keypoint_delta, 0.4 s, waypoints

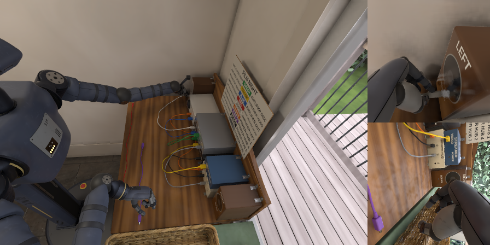R -74 773 223, 37 78 -51, 83 -2 56, 16, tips 15 25 124, 15 69 125, 6 44 74, -10 40 66, -21 39 59. L 101 819 1029, 62 78 12, 31 -10 -95, 0, tips -1 -39 121, 17 -51 125, 7 -44 67, -10 -41 59, -21 -40 54. Base. Camera 870, 7 74 67, 100 -9 0

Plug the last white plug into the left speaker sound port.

R504501503497501499498501497t500500501i500500500m500500500r500500500l500500500 L492466492494507478490505515t520517503i498482499m499501506r500501506l501501504 B500500499
